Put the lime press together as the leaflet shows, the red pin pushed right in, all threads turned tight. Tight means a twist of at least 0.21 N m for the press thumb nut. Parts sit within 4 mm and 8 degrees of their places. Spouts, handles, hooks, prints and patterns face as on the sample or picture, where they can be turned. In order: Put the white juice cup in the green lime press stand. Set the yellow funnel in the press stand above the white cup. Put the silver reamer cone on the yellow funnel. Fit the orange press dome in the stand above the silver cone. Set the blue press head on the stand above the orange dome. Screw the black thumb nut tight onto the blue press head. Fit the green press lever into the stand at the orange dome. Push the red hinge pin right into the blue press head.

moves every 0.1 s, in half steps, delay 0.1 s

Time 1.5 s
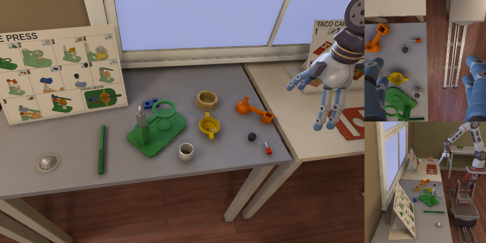C549 R594602359500600500516500401126t518426647i518574647m482574647r482426647e628480292

hold
B503500498
B509500493
B519500486
B530500478
B540501470
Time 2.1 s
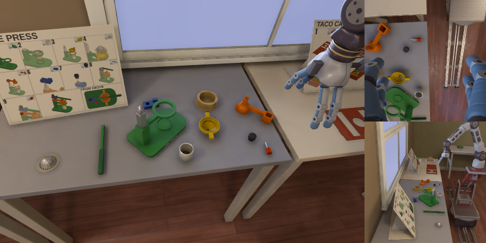C549 R592602360500600500514500401126t518426647i518574647m482574647r482426647e625480293

B549502464
B556503459
B562505454
B567508450
B571511447
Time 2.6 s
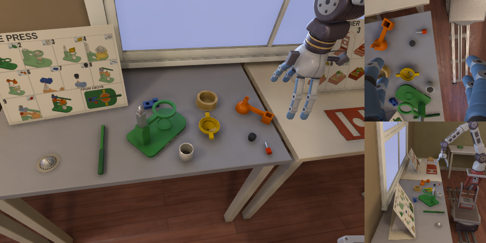C549 R581602368500600500500500400126t518426647i518574647m482574647r482426647e606480296

B573513446
B573516446
B571519447
B567521448
B562521451
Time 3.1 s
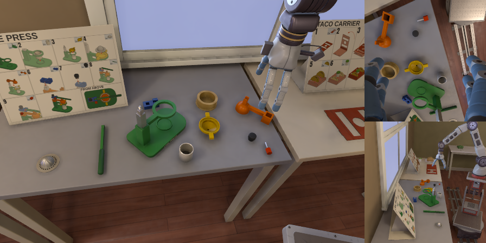C549 R566602374500600500479500402126t518426647i518574647m482574647r482426647e574480300

B556521455
B549521461
B541520466
B532516473
B524512480
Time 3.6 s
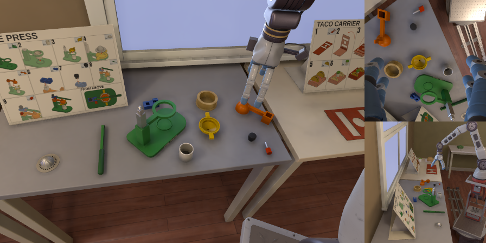C549 R559602376500600500467500405126t518426647i518574647m482574647r482426647e559480301

B514508488
hold
hold
hold
hold
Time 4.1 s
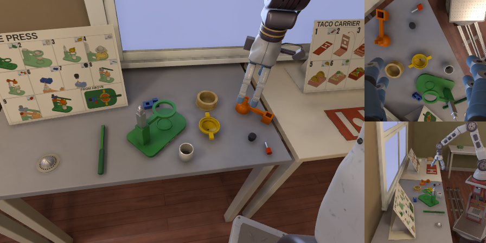C549 R558602376500600500465500406126t518426647i518574647m482574647r482426647e554480302

hold
R498504499497508503500t500502500i500498500m500498500r500502500
R494510500492518506500t500505500i500495500m500495500r500505500
R485522500485530508500t500508500i500492500m500492500r500508500
R477534499478542510500t500510500i500490500m500490500r500510500
R471546499474550511500t500510500i500490500m500490500r500510500
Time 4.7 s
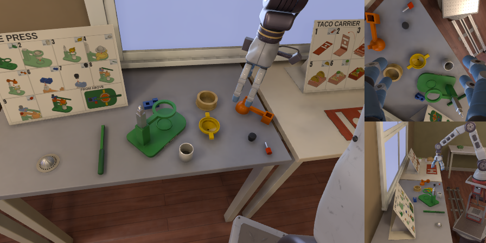C549 R556604376495600493451492413117t518433647i518566647m482566647r482434647e554482305

R467554498470552509500t500508500i500490500m500490500r500510500
R465558497468552507500t500506500i500490500m500490500r500510500
R463558497467554506500t500505500i500489500m500489500r500511500
R461560496465552504500t500506500i500489500m500489500r500511500
R459562496464552501500t500507500i500489500m500489500r500511500
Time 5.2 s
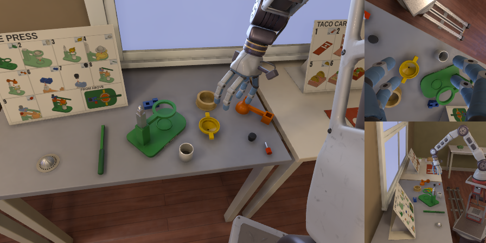C549 R547618374481594472420469449089t518445647i518550647m482550647r482450647e555493321

R459564496463550499500t500508500i500489500m500489500r500511500
R459562496461548498500t500508500i500496500m500496500r500504500
R459564496459546496500t500508500i500496500m500496500r500504500
R460564494458546493500t500508500
R460566494457544491500t500506499i500484497m500484497r500516497
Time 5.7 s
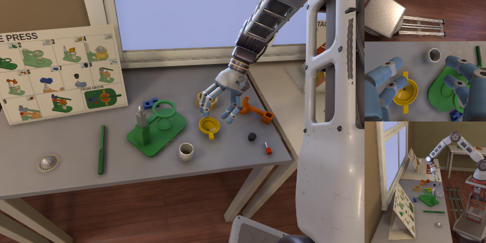C549 R536634373467582453407462499066t518458647i518540647m482540647r482460647e554509337

R460564494456542488500t500500499i500499500m500499500r500501500
R460564494454540487500t500501500
R461564492452538485500
R463562490454534486500r500497500
R466554487457530484500
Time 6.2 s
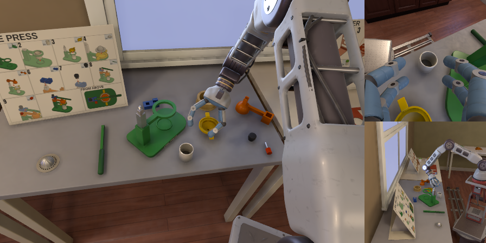C549 R525651370455562436413485546059t518462647i518538647m482538647r482462647e552536353

R476540488466524487500
R483526493478516491500
R492512498489508496500
hold
hold
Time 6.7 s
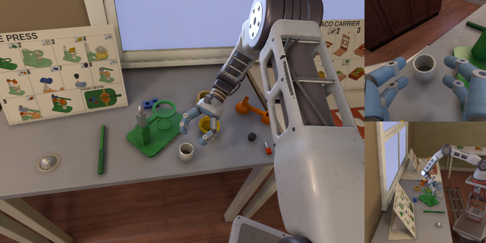C549 R521657368451553431419500558059t518462647i518538647m482538647r482462647e551546356

hold
hold
R498510493
R492522485
R486534477
R485538474500502500500
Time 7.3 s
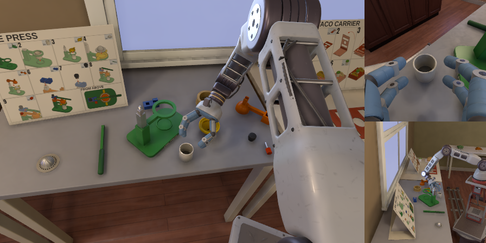C549 R519660366451553431418500558059t518462647i518538647m482538647r482462647e550548356

R485538474
R486532479
R488526484
R493518489t500502500i500498500m500498500r500502500
R495510494t500505500i500495500m500495500r500505500
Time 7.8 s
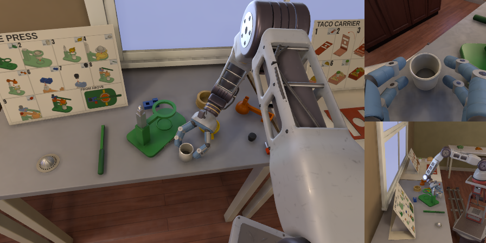C549 R516667361450553431419500559059t518462647i518538647m482538647r482462647e548552357

R499506497t500505500r500505500
Rt500505500i500494500m500494500r500505500
R500502500t500505500i500494500m500494500r500505500
Rt500505500i500494500m500494500r500505500
Rt500502500i500498500m500494500r500505500
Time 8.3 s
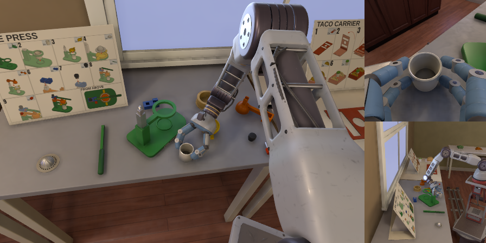C549 R516669361450553431419500559045t518469647i518531647m482530647r482469647e548552357

Rt500502499i500496499m500497499r500503499
Rt500507498i500490497m500491497r500508498
Rt500511497i500484496m500486496r500514496
Rt500512497i500483495m500484495r500516496
Ri500484496m500485496
R500494500
R503484505501502498500
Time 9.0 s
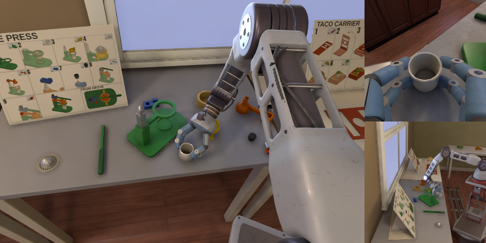C549 R516669361450553431419500559042t518471646i518529646m482528646r482471646e548553357

R509472519503508499500
R516464541503518497500
R521466565503528497500
R518474590503536497500
R507486603503542499500
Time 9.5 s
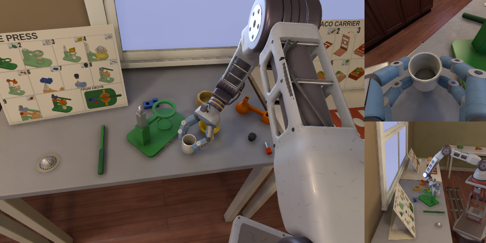C549 R518662368444555438426500567042t518471646i518529646m482528646r482471646e552547356

R488494605502544501500
R465502596499544502500
R444506583499542504500
R440510558498536506500
R449508536498526506500
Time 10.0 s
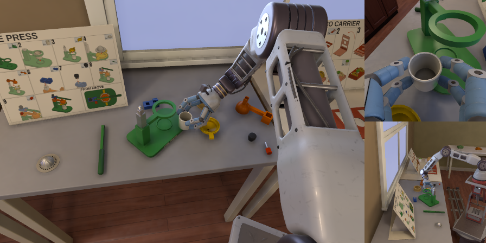C549 R513661393426555462455500589042t518471646i518529646m482528646r482471646e556553357

R465506516499514504500
hold
R496500501500502500500
R500500500500502500500
hold
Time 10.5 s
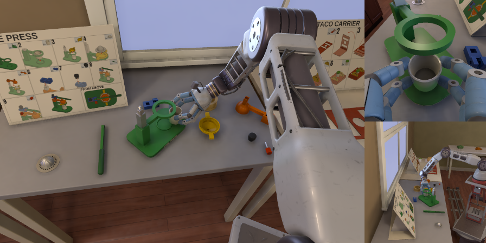C549 R506662398420553471466500594042t518471646i518529646m482528646r482471646e554554358

hold
R494500498
R487500494
R476502490501500498500
R468502488
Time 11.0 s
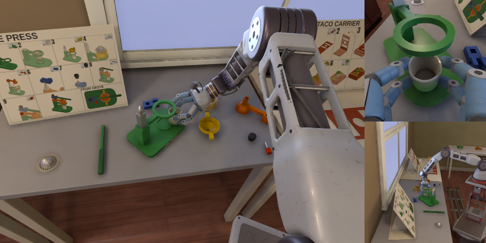C549 R505662398420553471466500594042t518471646i518529646m482528646r482471646e553554358

R464504489
R464504487499500497500
R470504488
R477506493
R490508497
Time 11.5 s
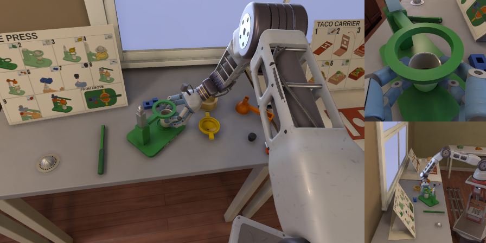C549 R496663395421555471466501594042t518471646i518529646m482528646r482471646e547552357

R494508498t500508498i500488497m500489497r500511497
Rt500503499i500496499m500496499r500504499
R500502500t500499500i500501500m500501500r500499500
hold
Rt500499500r500499500
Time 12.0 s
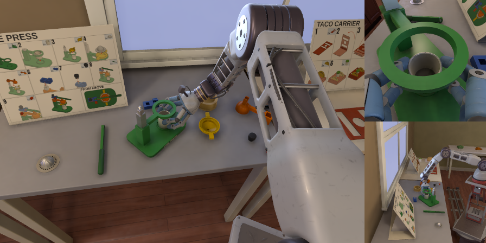C549 R495665395421555471466501594045t519470646i518531647m482530646r482469646e546553357

Ri500501500m500501500
Rt500497500i500503500m500503500r500497500
Rt500493500i500507500m500508500r500494500
Rt500494500i500506500m500507500
Rt500497500m500504500
R504500501i500501500
R511498504
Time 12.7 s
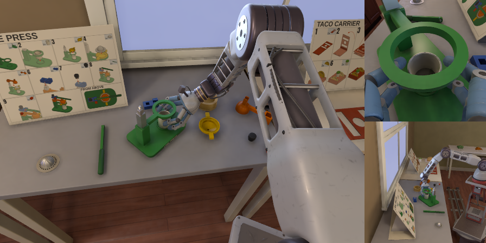C549 R495665395421554471466501594058t519463646i518537647m482537646r482463646e546553357

R526492510
R545486516501500498500
R559482521502500494500
R565480519502502486500
R563478512503504476500t500497500i500504500m500504500r500496500
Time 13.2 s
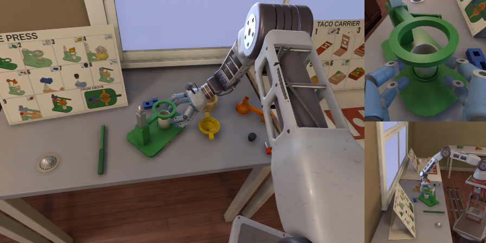C549 R503662398422556472466501594058t519463646i518537647m482537646r482463646e551552357

R558478502506506466500t500493500i500507500m500508500r500493500
R552478494506508460500t500490500i500510500m500510500r500490500
R550480488507508458500t500491500i500509500m500509500r500491500
R547482485507508458500
R545486485508508456500
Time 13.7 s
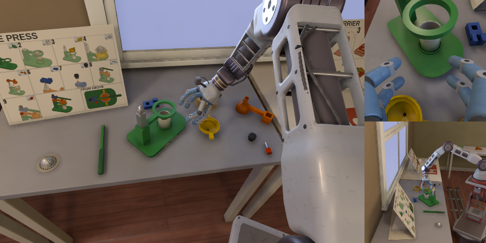C549 R518658398439576479473505596077t519453647i518546647m482546647r482454646e554536352

R543488484509510457500
R542490486511510457500
R541492484511510459500
R541496484509510459500
R536500484511512459500
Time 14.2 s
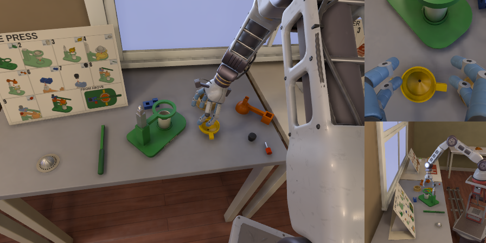C549 R530655394469594490483505598082t519451646i518549647m482549647r482451646e550520344

R531506487513512460500
R524510489510510468500
R515512492508506475500
R508508496505504485500
hold
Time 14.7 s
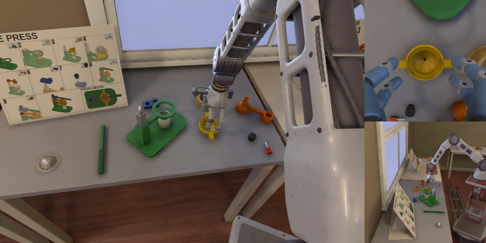C549 R538657392497600499493500600082t519451646i518549647m482549647r482451646e544514341

hold
hold
hold
R500512500
R500524500
R500538500
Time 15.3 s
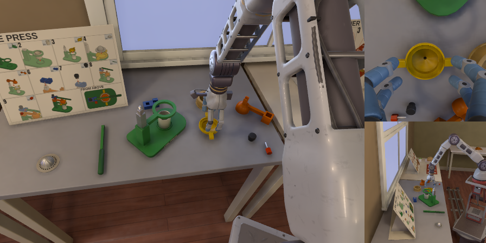C549 R538660391500600500493500600082t519451646i518549647m482549647r482451646e543516342

R501540498
R501536498
R500524500t500503500i500498500m500498500r500502500
R502512501t500506500i500495500m500495500r500505500
R500506500m500495500r500506500
